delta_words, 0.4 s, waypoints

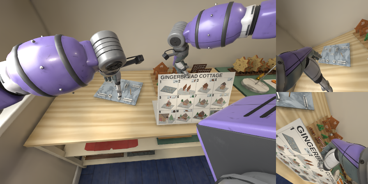R 254 321 440, 59 71 -38, -4 50 87, 4, tips 15 36 124, 24 55 125, 6 55 125, -10 40 66. L -100 299 334, 0 100 0, 43 0 -90, 96, tips 15 12 123, 21 -106 124, 4 -106 125, -13 -107 122. Base. Camera 576, 0 71 70, 100 0 0

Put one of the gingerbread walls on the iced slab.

R right 0 tipaway 0 close 4t501512496i499496498m500493497r500500499 L right 0
